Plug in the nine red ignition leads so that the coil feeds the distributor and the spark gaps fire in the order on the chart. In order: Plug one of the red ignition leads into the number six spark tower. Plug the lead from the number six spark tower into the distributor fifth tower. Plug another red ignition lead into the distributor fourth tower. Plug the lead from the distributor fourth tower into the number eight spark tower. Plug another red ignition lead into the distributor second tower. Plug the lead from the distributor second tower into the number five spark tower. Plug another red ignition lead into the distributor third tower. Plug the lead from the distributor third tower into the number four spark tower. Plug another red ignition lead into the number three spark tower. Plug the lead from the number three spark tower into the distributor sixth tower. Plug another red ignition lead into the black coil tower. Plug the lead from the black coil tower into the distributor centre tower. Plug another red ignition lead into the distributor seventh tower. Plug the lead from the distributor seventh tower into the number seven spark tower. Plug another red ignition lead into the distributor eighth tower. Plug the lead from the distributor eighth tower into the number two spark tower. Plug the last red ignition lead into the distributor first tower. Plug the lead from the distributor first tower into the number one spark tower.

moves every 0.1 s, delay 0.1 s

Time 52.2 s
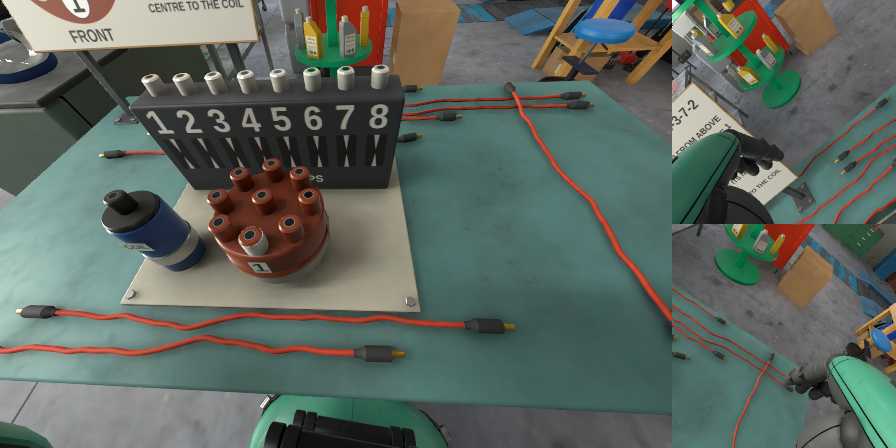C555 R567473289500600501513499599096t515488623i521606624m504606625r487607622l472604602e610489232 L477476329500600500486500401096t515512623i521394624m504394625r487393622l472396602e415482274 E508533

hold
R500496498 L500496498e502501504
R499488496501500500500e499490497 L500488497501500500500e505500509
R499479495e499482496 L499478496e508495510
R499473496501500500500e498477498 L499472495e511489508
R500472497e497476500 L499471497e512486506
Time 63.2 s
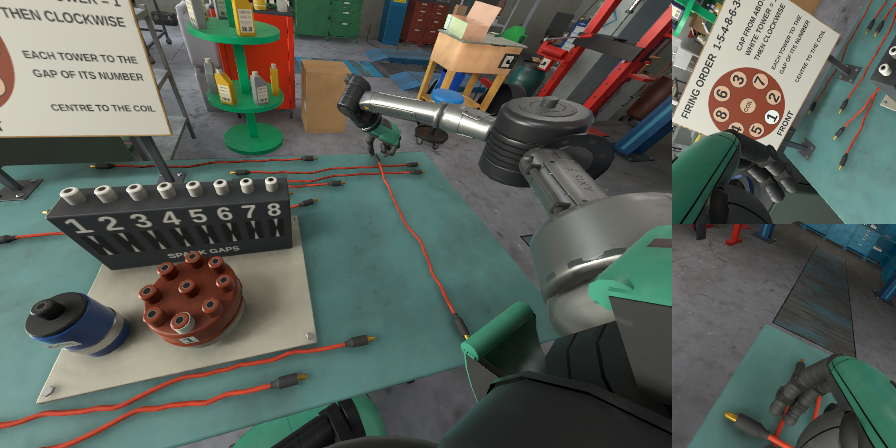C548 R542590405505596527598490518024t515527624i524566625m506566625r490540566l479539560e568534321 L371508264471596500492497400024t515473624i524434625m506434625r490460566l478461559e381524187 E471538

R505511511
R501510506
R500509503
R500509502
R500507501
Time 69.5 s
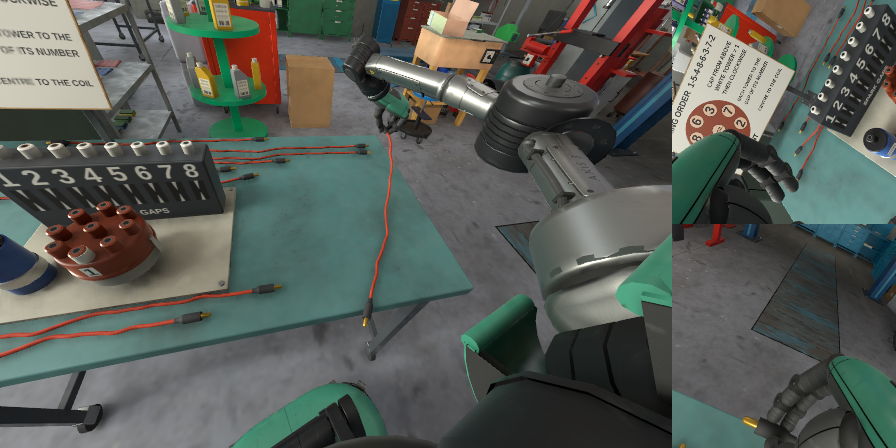C548 R544574409506596527598490515009t515535624i524559625m507559625r490543556l478542551e564529322 L371508264471596500492497400024t515473624i524434625m506434625r490460566l478461559e380524187 E471538

hold
hold
hold
hold
hold
hold
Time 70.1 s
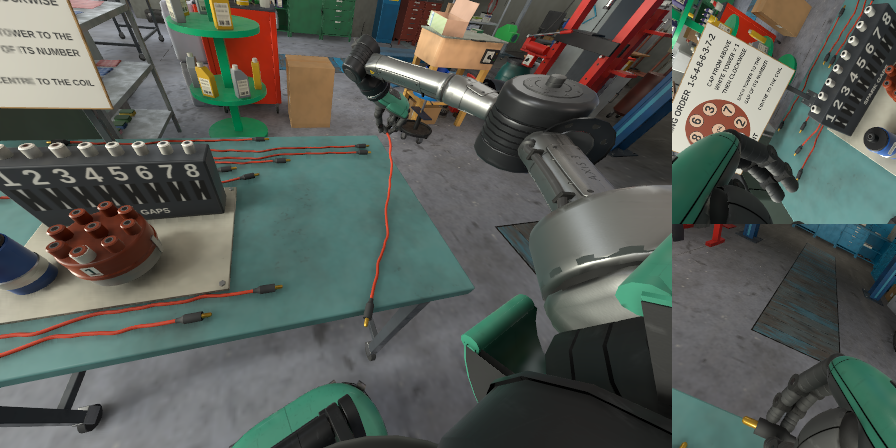C548 R544574409506596527598490515009t516534624i524558625m507559625r490543556l478542551e564529322 L371508264471596500492497400024t515473624i524434625m506434625r490460566l478461559e381524187 E471538

hold
hold
hold
hold
Re499494500
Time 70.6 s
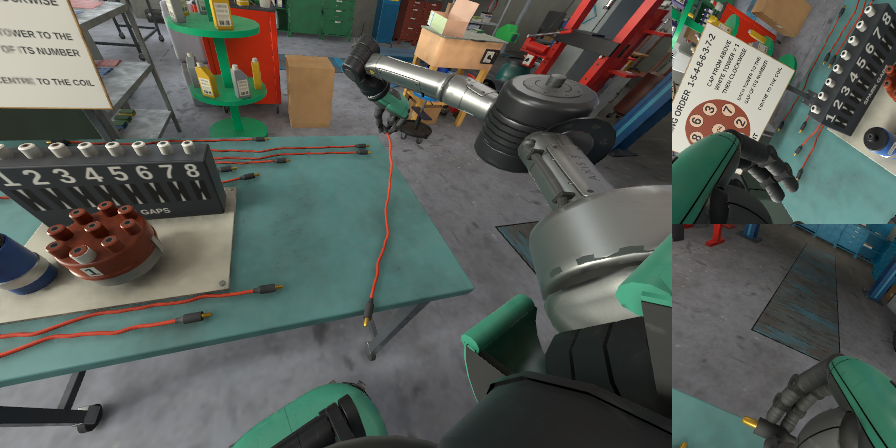C548 R544574409506596527598490515009t516534624i524558625m507559625r490543556l478542551e564529322 L371508264471596500492497400024t515473624i524434625m506434625r490460566l478461559e381524187 E471538

Re498490500
R500492500500500502500
R500479500501500504500i498493497
R496473504503500510500
R485476512506500520500
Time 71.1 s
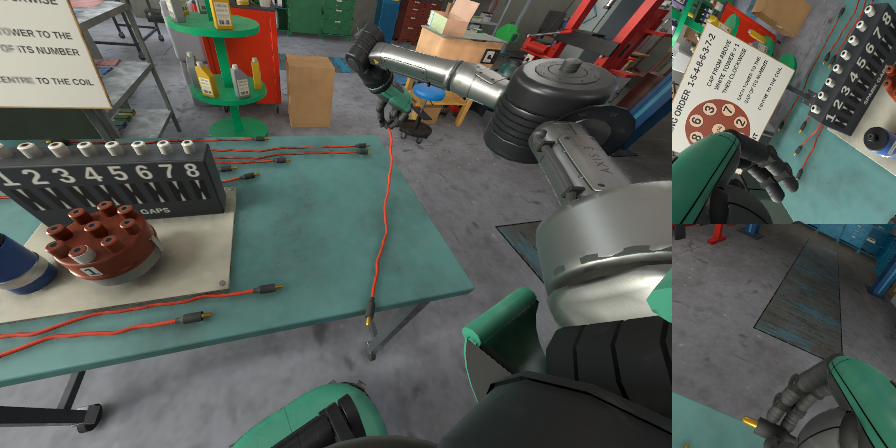C549 R543569410502596528599494515009t516534624i524558625m507559625r490543556l478542551e565525321 L371508264471596499492497400024t515473624i524434625m506434625r490460566l478461559e381524187 E471538

R477486517507499526500
R472494519508499527500t502519493i499492497m499489495
R470501519508499527500t502521492i499490497m499488494
R468505518507499528500t502524490i498489496m499487493
R467507516507500529500
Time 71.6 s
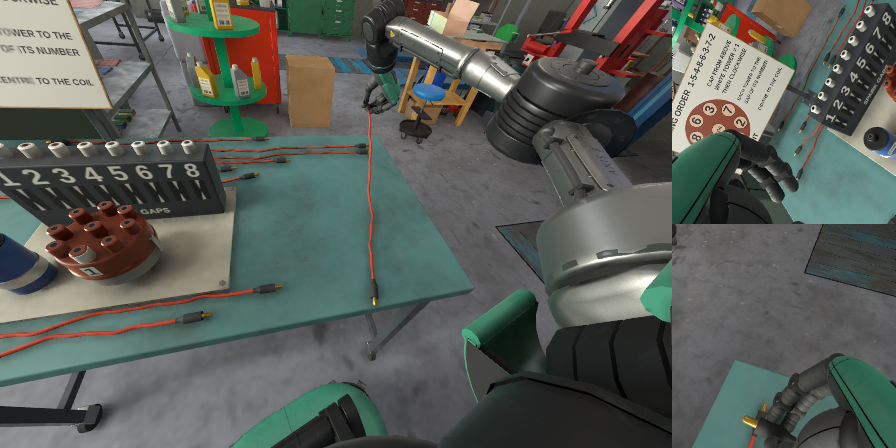C548 R528564419459582540591536518009t516535624i524558625m506559625r490543556l478542551e566524321 L371508264471596500492497400024t515473624i524434625m506434625r490460566l478461559e381524187 E471538

R466508514507500529500
R466508511506501529500t502523491
R466507508505501529500
R467505505504501529500
R468503501503501529500
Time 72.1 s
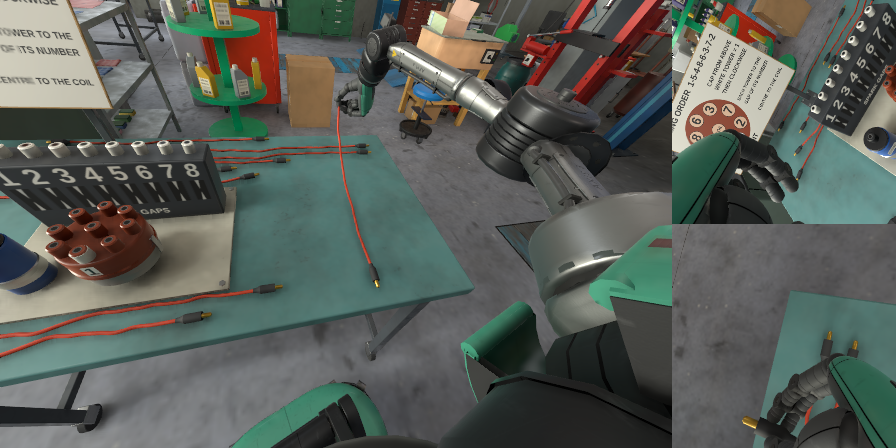C548 R509566426425547548562575524009t516535624i524558625m507559625r490543556l478542551e567532321 L371508264471596500492497400024t515473624i524434625m506434625r490460566l478461559e381524187 E471538

R468501496502501529500
R468499491501501529500
R469497487500501529500
R469495484499501529500
R469493481497501529500
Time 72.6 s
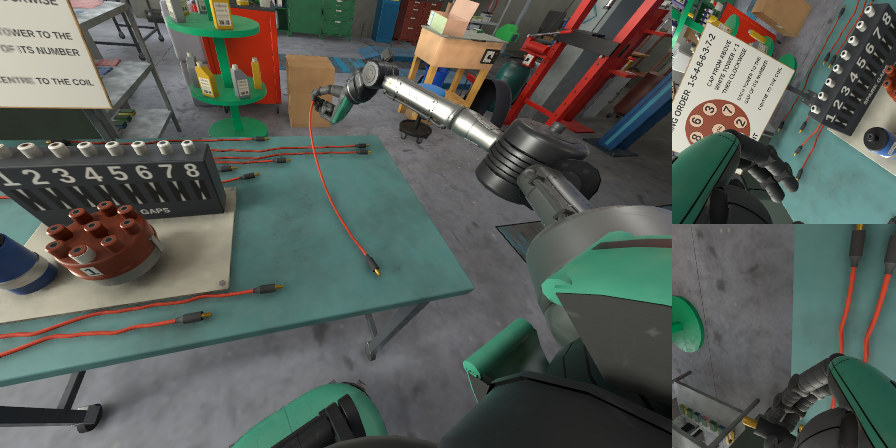C548 R493564424414507550522594525009t516535624i524558625m507559625r490543556l478542551e572540320 L371508264471596500492497400024t515473624i524434625m506434625r490460566l478461559e381524187 E471538

R469492479496501529500
R469490475495501529500
R469489472494501529500
R470487470493501528500
R470485469492501528500
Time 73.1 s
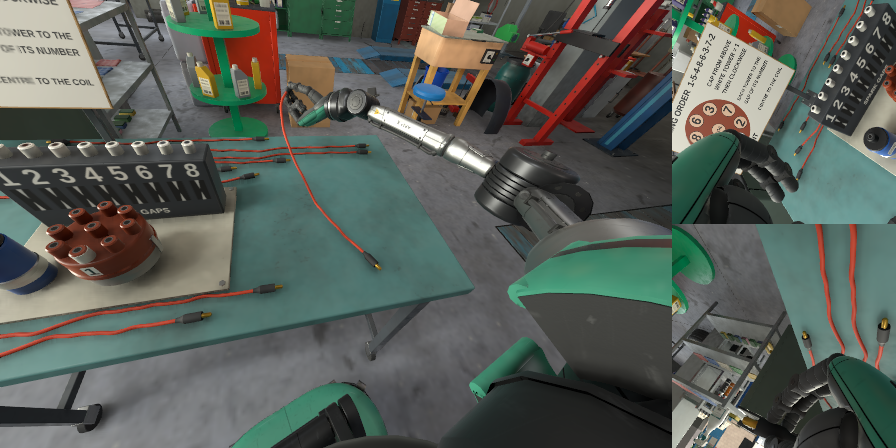C549 R477557412422467554472594518009t516535624i524558625m507559625r490543556l478542551e575549317 L371508264471596499492497400024t515473624i524434625m506434625r490460566l478461559e381524187 E471538

R469484466491501527500e500499500
R468483463490500527500e497484505
R468481461489500527500t501520492i499492497m499489494e494482506
R469482460488501525500t501517494i499494498m499490496
R468482458486501524500t501516494m499491496
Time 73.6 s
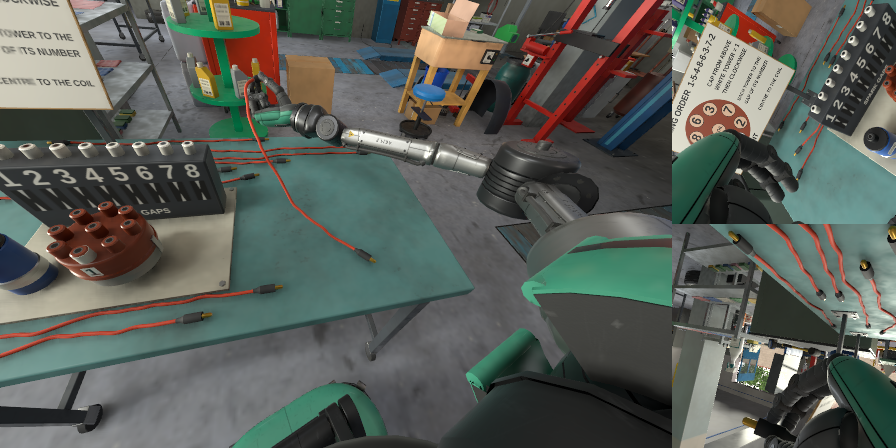C548 R462548395446443563429571504008t516535624i524558625m507559625r490543556l478542551e574546318 L371508264471596500492497400024t515473624i524434625m506434625r490460566l478461559e381524187 E471538

R467482456484501523500
R466481454482502522500
R466482451481502521500e471504506
R465484449479502519500e466504505
R465486448478503517500e460504504
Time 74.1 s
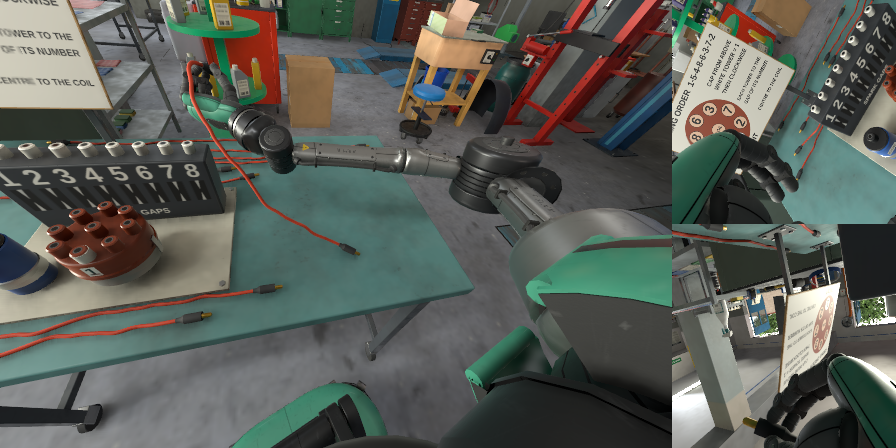C548 R443539370474450583406531489009t516535624i524558625m506559625r490543556l478542551e564547321 L371508264471596499492497400024t515473624i524434625m506434625r490460566l478461559e381524187 E471538

R466488447476504514500t501517494m499490495
R468492447475504512500t501518493i499493497m499489495
R470496451474504509500t501520492i498492497m500488494
R473499457473505507500m500489495
R478505467473507504500
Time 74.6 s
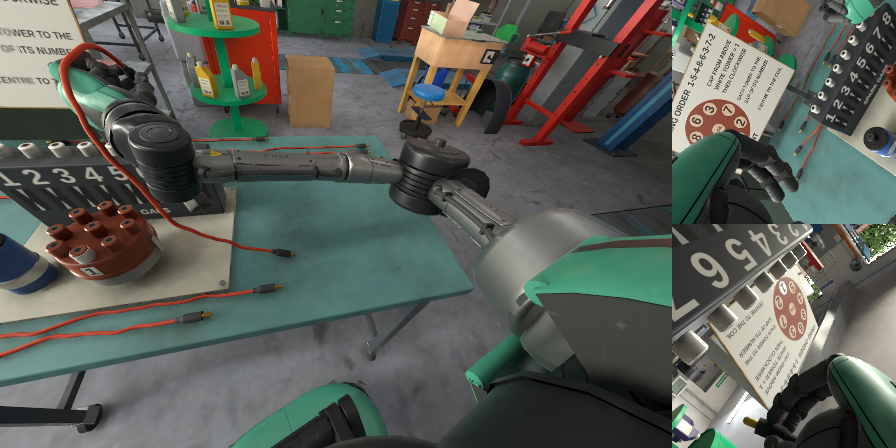C548 R428536346487483598401505488008t516535624i524558625m505559625r490543556l478542551e539551321 L371508264471596499492497400024t515473624i524434625m506434625r490460566l478461559e381524187 E471538

R482511481473509502500t501521492i499491497m499488494e460496488
R488514495477509500500t500517494i499493498m500490496e472493491
R494514506484508499500t501520493i499491497m500489495e484497494
R499511510490505499500t501521492m500488495
R501505506t501522491m500487494
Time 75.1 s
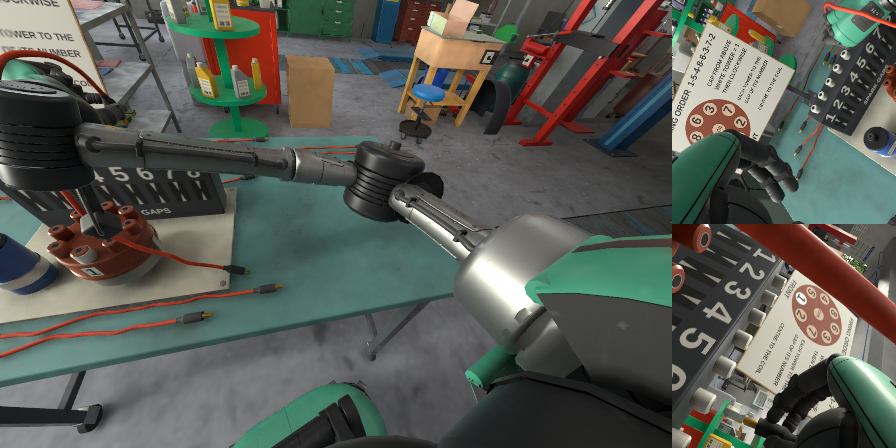C548 R420544339502527596400499503008t516536624i524558625m505559625r490543556l478542551e521550315 L371508264471596500492497400024t515473624i524434625m506434625r490460566l478461559e381524187 E471538

hold
hold
hold
hold
hold
hold
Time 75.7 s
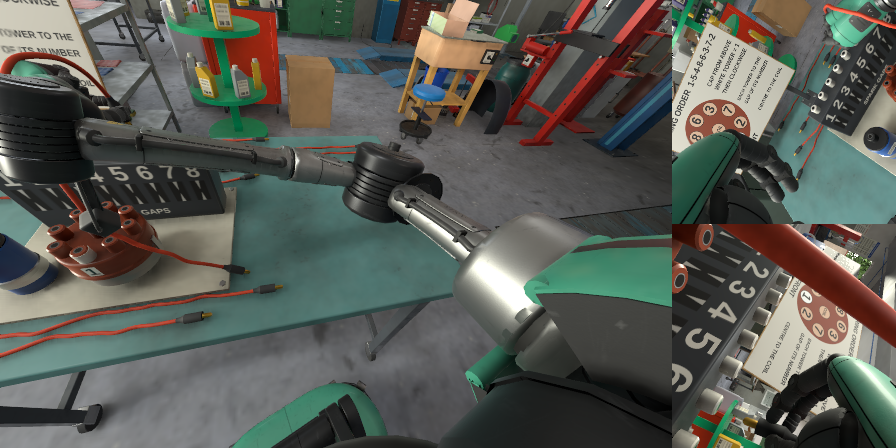C548 R420545339503529596400499503008t516536624i525558625m505559625r490543556l478542551e521551315 L371508264471596500492497400024t515473624i524434625m506434625r490460566l478461559e381524187 E471538

hold
hold
hold
hold
hold
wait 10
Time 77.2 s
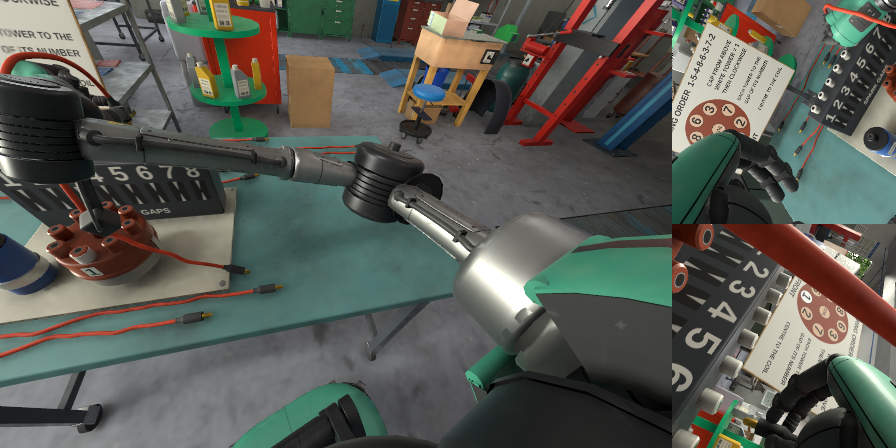C548 R420545339503529596400499503008t516536624i525558625m505559625r490543556l478542551e521551315 L371508264471596500492497400024t515473624i524434625m506434625r490460566l478461559e381524187 E471538

hold
Rt500521491i497491496m500487493
hold
hold
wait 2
Rt499516494i499493498m500490495
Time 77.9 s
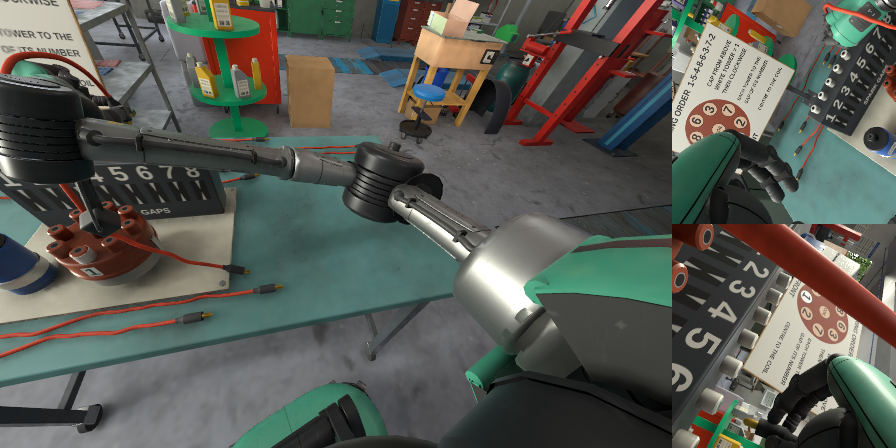C548 R420545339503529596400499503008t515535624i523558624m505559625r490543556l478542551e521551315 L371508264471596500492497400024t515473624i524434625m506434625r490460566l478461559e381524187 E471538

Rt499514495i500494498m500491496
hold
hold
hold
hold
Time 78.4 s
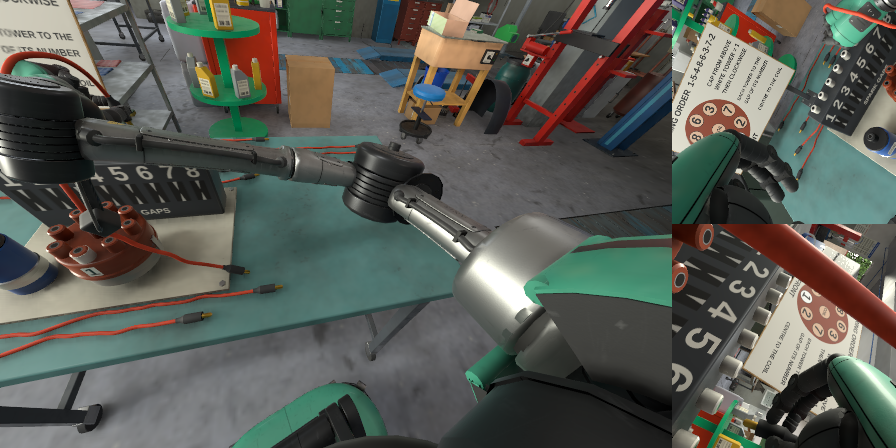C548 R420545339503529596400499503008t515535624i524557624m505559625r490543556l478542551e521551315 L371508264471596500492497400024t515473624i524434625m506434625r490460566l478461559e381524187 E471538

Rt499515495i499496499
R500501500497500500500
R500504500493501500500
R500507500489501500500
R500508500488500500500
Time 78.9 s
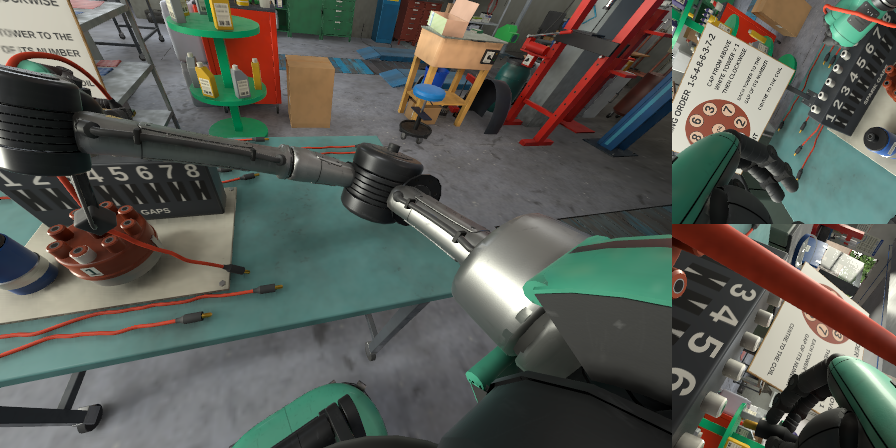C548 R420546339503533594400499504008t515535624i524557625m505559625r490543556l478542551e521551315 L371508264471596500492497400024t515473624i524434625m506434625r490460566l478461559e381524187 E471538

R501505500490500500500
R501502500
hold
hold
hold
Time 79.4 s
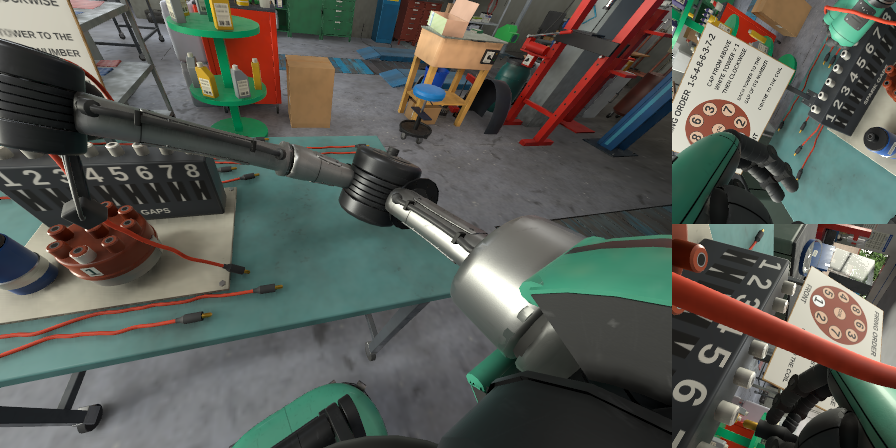C548 R420549339504545589400500504008t514535624i524557625m505559625r490543556l478542551e520552314 L371508264471596500492497400024t515473624i524434625m506434625r490460566l478461559e381524187 E471538

hold
hold
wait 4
Rt501515495i498495498
hold
hold
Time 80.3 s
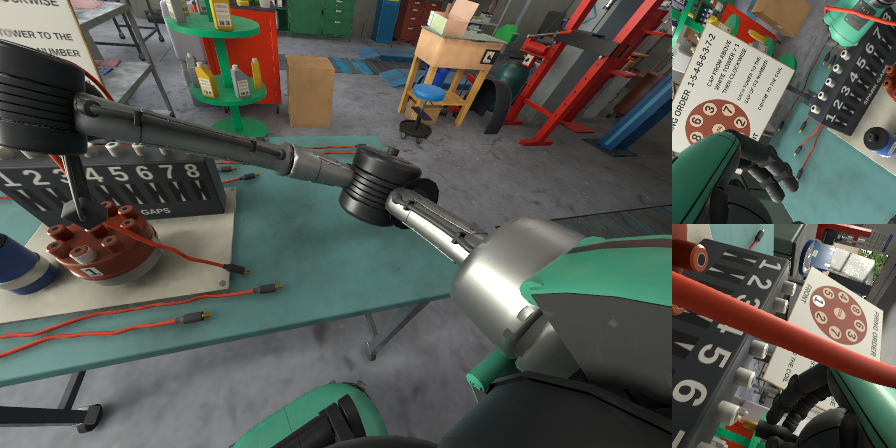C548 R420549339504545589400500504008t515535624i524557625m505559625r490543556l478542551e520552314 L371508264471596500492497400024t515473624i524434625m506434625r490460566l478461559e381524187 E471538

hold
hold
hold
hold
hold
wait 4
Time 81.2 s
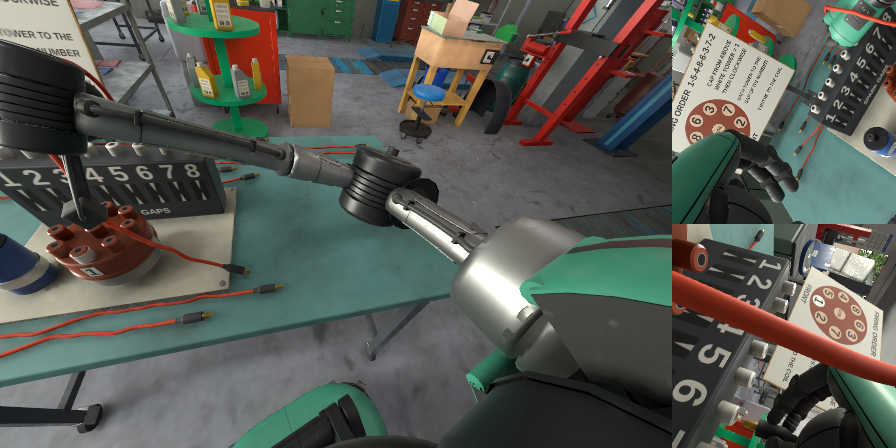C548 R420549339504545589400500504008t515535624i523557625m505559625r490543556l478542551e520552314 L371508264471596500492497400024t515473624i524434625m506434625r490460566l478461559e381524187 E471538

hold
hold
hold
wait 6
R500501500497500502500
R499503501495500503500
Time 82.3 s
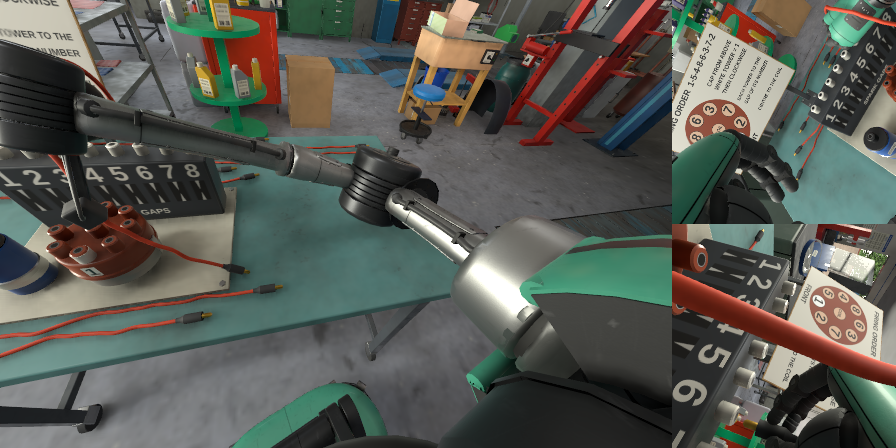C548 R420549339503546589400499504008t515535624i523557625m505559625r490543556l478542551e520552314 L371508264471596500492497400024t515473624i524434625m506434625r490460566l478461559e381524187 E471538

R500504501496500503500
hold
R500502500
R500503500
R500505499
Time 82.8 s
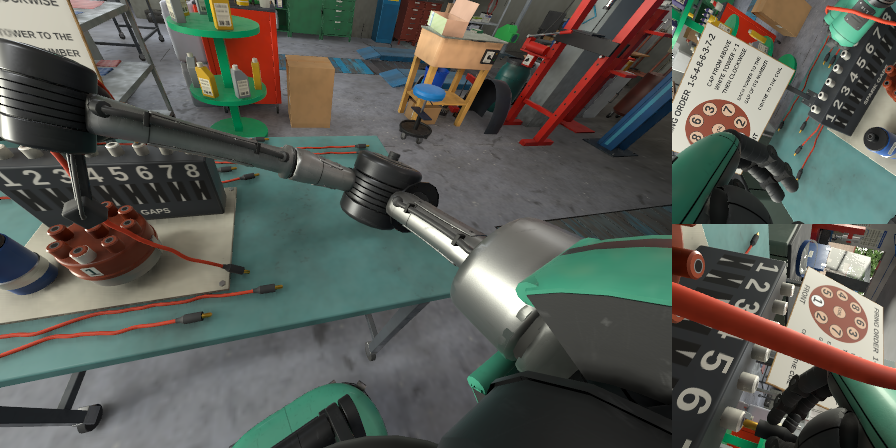C548 R420551340502550587400496504008t515535624i523557625m505559625r490543556l478542551e521554314 L371508264471596500492497400024t515473624i524434625m506434625r490460566l478461559e381524187 E471538

R500505499
Rt500517494m500489495
hold
R500502501t501519493i499494498m500488494
Rt502521491i499492497m500487493
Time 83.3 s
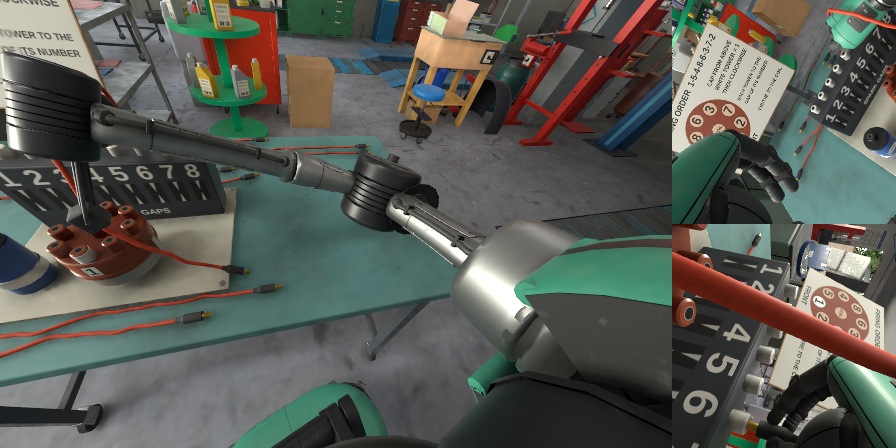C548 R420552339502549587400496504008t514535624i523557625m505559625r490543556l478542551e521555314 L371508264471596500492497400024t515473624i524434625m506434625r490460566l478461559e380524187 E471538

Rt503527489i499490496m500484492
R501503501499500501500t504529487i498489496m500483491
R501505501498500502500t504530487
R501507501497500503500t504530486i498489496m502483491
R501509502496500503500i498489495
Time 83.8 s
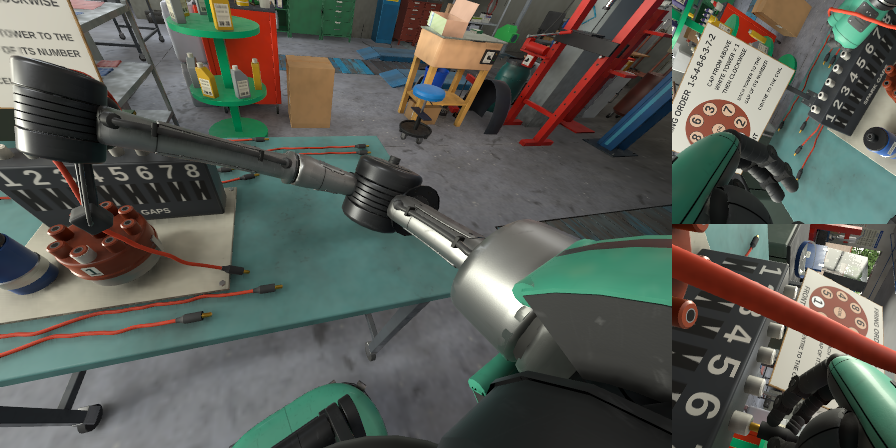C548 R420553339500551586400494504007t512535624i523556624m501558625r490543556l478542551e522555314 L371508264471596500492497400024t515473624i524434625m506434625r490460566l478461559e380524187 E471538

R501510503495500504500
R502511503495500504500
R502512503495500503500t507530486i498490496m497481490
R502513504496501502500
R502513504497501501500
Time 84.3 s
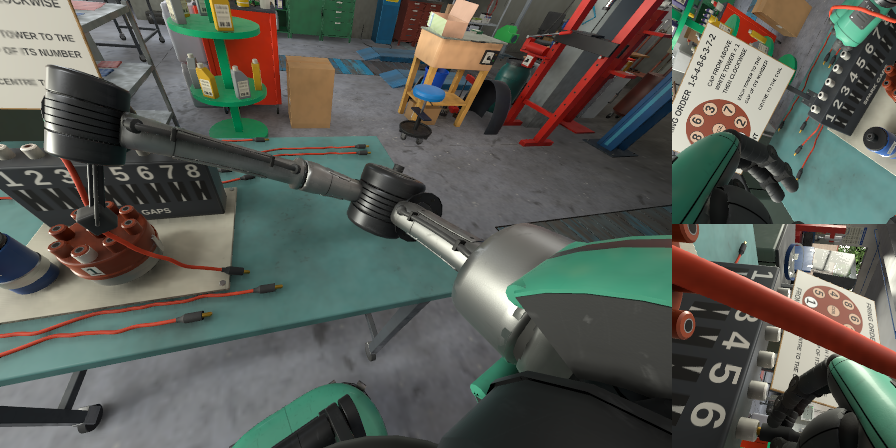C548 R420555340495556583401486504006t511536623i523555624m509560625r490543556l478542551e524558314 L371508264471596500492497400024t515473624i524434625m506434625r490460566l478461559e380524188 E471538

Rt510530486i499491496m495480489
hold
hold
R500506503501500496500t512530486i498492497m497479489
R500503502504501493500
